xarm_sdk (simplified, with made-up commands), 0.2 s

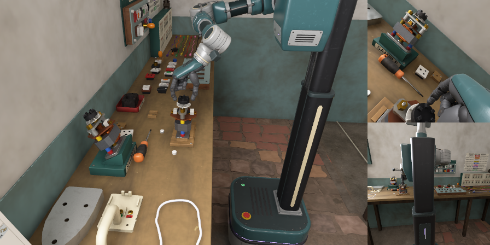R 433 240 956, 1 4 -100, 99 15 2, 29, tips 15 16 124, 15 78 125, 6 44 68, -10 41 61, -22 40 54. Base. Camera 343 1120 1375, 9 -86 -51, -99 -10 0
arm.set_servo_cartesian([433.4, 240.4, 955.6, 178.9, -2.4, 98.9])
arm.set_gripper_position(261)
arm.move_thumb(14.5, 16.4, 124.2)
arm.move_index(14.7, 77.8, 125.1)
arm.move_middle(6.5, 43.8, 68.5)
arm.move_ring(-9.8, 40.7, 61.1)
arm.move_little(-21.9, 39.8, 54.3)
base.move(0.0, 0.0, 0.0)

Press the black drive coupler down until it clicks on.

arm.set_servo_cartesian([436.4, 240.2, 971.0, 179.5, -2.4, 98.9])
arm.set_gripper_position(266)
arm.move_thumb(14.7, 15.9, 124.2)
arm.move_index(14.7, 78.2, 125.1)
arm.move_middle(6.5, 43.8, 73.4)
arm.move_ring(-9.8, 40.7, 63.1)
arm.move_little(-21.0, 39.4, 57.2)
